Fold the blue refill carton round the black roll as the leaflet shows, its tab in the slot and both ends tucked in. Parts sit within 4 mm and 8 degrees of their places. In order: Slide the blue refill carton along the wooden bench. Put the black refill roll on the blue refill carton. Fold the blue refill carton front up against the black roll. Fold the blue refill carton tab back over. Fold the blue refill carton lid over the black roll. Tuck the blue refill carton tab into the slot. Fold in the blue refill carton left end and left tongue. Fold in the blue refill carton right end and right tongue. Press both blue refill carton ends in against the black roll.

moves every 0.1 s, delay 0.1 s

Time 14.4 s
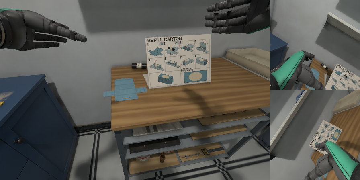C538 R538501326421512560561529574096t515488623i521606624m504606625r487607622l472604602e612552257 L458515329565539565569503428096t515512623i521394624m504394625r487393622l472396602e399569272

hold
Rt507504501i500503499m500501500
Rt537527501i501509496m500509499r500504499
Rt558557487i503525486m500522495r499513495l497504497
Rt551582467i505531479m500539482r497528485l494509493
Rt512588453i505530475m500536479r495531480l490516486
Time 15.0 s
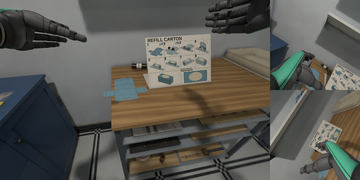C538 R538501326421512560561529574082t563524620i523621617m504622623r487615619l471605602e612552257 L458515329565539565569503428096t515512623i521394624m504394625r487393622l472396602e399569272

Rt486563463i503515485l491516485
Rm501509491r498512489l493513486
Ri500503496l497505493
Rt492505499
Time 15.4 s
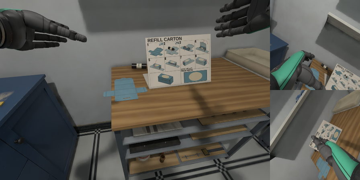C538 R538501326421512560561529574031t562600576i526640601m504652603r482644599l461620589e612552257 L458515329565539565569503428096t515512623i521394624m504394625r487393622l472396602e399569272

R499500500l499502497
R495500499500498502500
R489500499499494504500t499501499e498502502
R482500498498491506500t499501499e498502502
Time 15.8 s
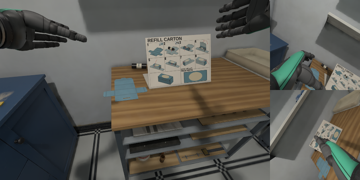C538 R537501325419510558558530575028t556603576i526640601m505653602r483645598l461620589e612553258 L458515329565539565569503428096t515512623i521394624m504394625r487393622l472396602e399569272

R474499497498487509500t501500499e496503504
R468498494497484513500t500500499e495506505
R464497491495481517500e493508506
R461493488494478520500e492508506
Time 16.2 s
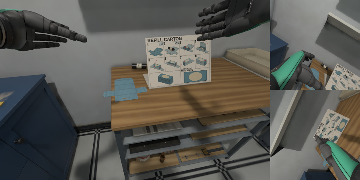C538 R525500323409499541537541583028t556604574i526640601m505653602r483645598l461620589e610555260 L458515329565539565569503428096t515512623i521394624m504394625r487393622l472396602e399569272

R460489484492476524500e491509507
R462484482490475528500e490510508
R467478481488474532500e488512508
R474471481485473536500e486513508
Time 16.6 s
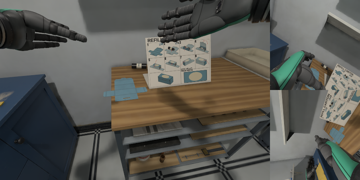C538 R507491314408461506480558579028t555604574i526640601m505653602r483645598l461620588e605559264 L458515329565539565569503428096t515512623i521394624m504394625r487393622l472396602e399569272

R483467485481473539500e485513508
R493465492478475542500e484514508
R504465503475477544500e483515508
R514470516471478546500e482515507
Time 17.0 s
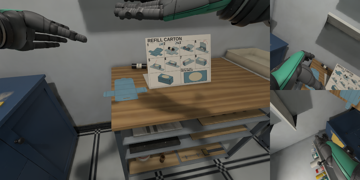C538 R504477309440420497429551548028t555604574i526641601m505653602r483645598l460621588e598564267 L458515329565539565569503428096t515512623i521394624m504394625r487393622l472396602e399569272

R521479530467480547500e481515507
R526491543463482546500
R526507555460485545500e478516505
R523525562458487543500
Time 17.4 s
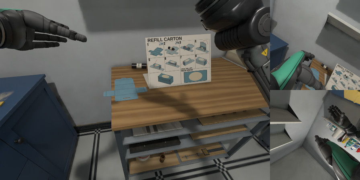C538 R515469325498406535400505508028t555604574i526641601m505653602r483645598l460621588e590570270 L458515329565539565569503428096t515512623i521394624m504394625r487393622l472396602e399569272

R517545564455490540500
R508562562453492537500
R499576556452494534500
R490588545452496530500e478513502
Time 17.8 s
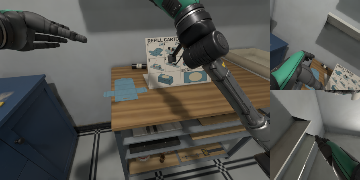C538 R521497357532467589415450513028t556604574i526641601m505653602r483645598l460621588e580576271 L458515329565539565569503428096t515512623i521394624m504394625r487393622l472396602e399569272

R481598533450496527500e480510502
R472606523449495527500e482508502
R466607513450495528500e483506502
R466602503452497528500e486504501
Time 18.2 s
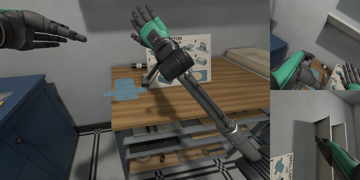C538 R512538367526537589432441544028t556604574i526641601m505653602r483645598l460621588e572580272 L458515329565539565570503428096t515512623i521394624m504394625r487393622l472396602e399569272

R469590493456501525500e488502501
R474577485461504521500e490502501 L500499499
R478565481466505517500e491502501
R482553480470505514500e492502501
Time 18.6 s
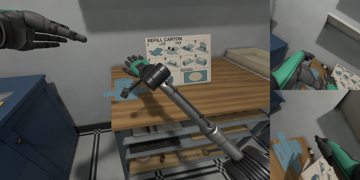C538 R499577362506587548452460578028t556604574i526641601m505653602r483645598l460621588e568581272 L458515329565539565569503428096t515512623i521394624m504394625r487393622l472396602e399569272

R485540482476505510500e493501501
R489530484482505507500e495501501
R493520488487503504500e497500500
R496510493493502502500e498500500
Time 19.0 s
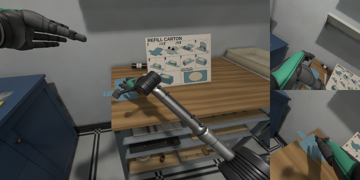C538 R492595352496599515462484591028t556604574i526641601m505653602r483645598l460621588e565581272 L458515328565539565569503428096t515512623i521394624m504394625r487393622l472396602e399569272

R499503498497501501500l500502497
hold
R500499500
hold
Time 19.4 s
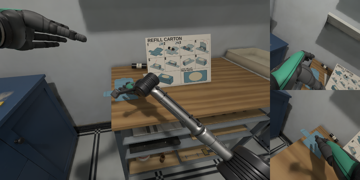C538 R492596351495599513463486592028t556604574i526641601m505653602r483645598l461621588e565581272 L458515328565539565569503428096t515512623i521394624m504394625r487393622l472396602e399569272

hold
hold
R494517511
R489532520501499500500
R489533520
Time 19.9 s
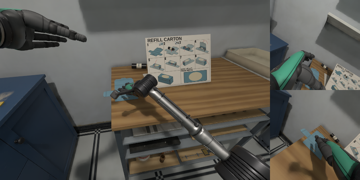C538 R489604357495599513463486592028t556604574i526641600m505653602r483645598l461621588e562581272 L458515328565539565569503428096t515512623i521394624m504394625r487393622l472396602e399569272

R492525515
R495517508
R499514503
R500511500
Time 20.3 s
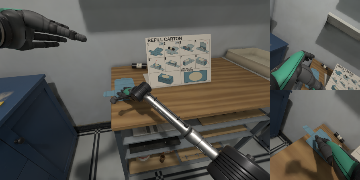C538 R487611360495599513462486592028t556604574i526641600m505653602r483645598l461621588e558582272 L458515328565539565569503428096t515512623i521394624m504394625r487393622l472396602e399569272

R501509498
R504506494m500499502
R508504489499499500500i501502497m500499502
R515503481i501502497m499499502
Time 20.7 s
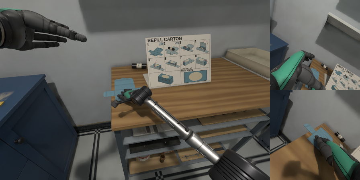C538 R489613357494599514462485591030t556604574i526643598m505655600r483645598l461621588e561584270 L458515329565539565569503428096t515512623i521394624m504394625r487393622l472396602e399569272

R520503474499499500500
R525503468499498499500m499498503
R528502465499497499500i501501497m499497503
R529502464i501501497e536506477
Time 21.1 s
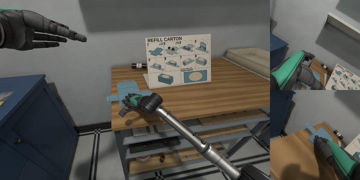C538 R498614345494599515460484590030t556604574i526643598m505655600r483645598l461621588e574590262 L458515329565539565569503428096t515512623i521394624m504394625r487393622l472396602e399569272

R528502464498498499500i501501496m499497503
R525502467497498499500
R522502472498498499500i500501497
R516502479i500500501m500496504
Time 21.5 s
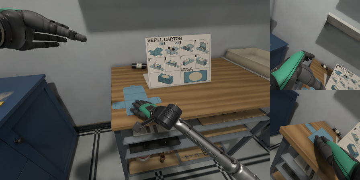C538 R509614332493599515457484589031t556604574i527644595m504655600r483645597l461621587e587591252 L458515329565539565569503428096t515512623i521394624m504394625r487393622l472396602e399569272

R511500486498499500500i499498504m500496505
R506495493i500499502m500495505
R504486497m500495506
R507469498
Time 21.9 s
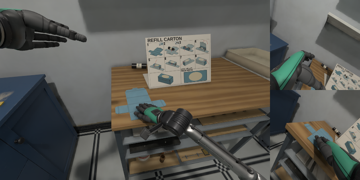C538 R512611328493599513456485589028t556604574i527643597m504651604r483645598l461621587e591590249 L458515328565539565569503428096t515512623i521394624m504394625r487393622l472396602e399569272

R513454498501501500500m500501500
R518450497506502502500m500503497
R519453496511504504500l499502497
R517462495514505505500
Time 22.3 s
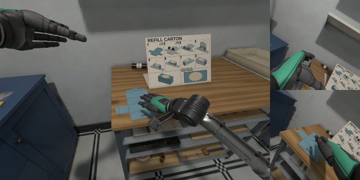C538 R519591327491597522460476588029t556604574i527644596m504653603r483645598l461622587e596586250 L458515328565539565569503428096t515512623i521394624m504394625r487393622l472396602e399569272

R514473495516505505500
R512482496517506506500
R510487497517506506500
R509492498517506506500
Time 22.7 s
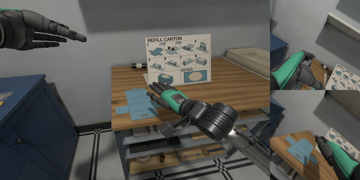C538 R524582327485588546471452582030t556604574i527644596m504653602r483645598l460621587e601587239 L458515328565539565569503428096t515512623i521394624m504394625r487393622l472396602e399569272

R508495498517506506500
R506498498514505505500
R504500498510503503500e499506481
Re500502490
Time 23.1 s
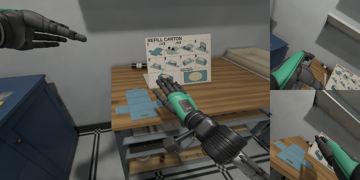C538 R527580327483575564480434573030t556604574i527644596m504653602r483645598l460621587e602590228 L458515328565539565569503428096t515512623i521394624m504394625r487393622l472396602e399569273

R500501500502501500500
hold
R500501500500500500500
hold
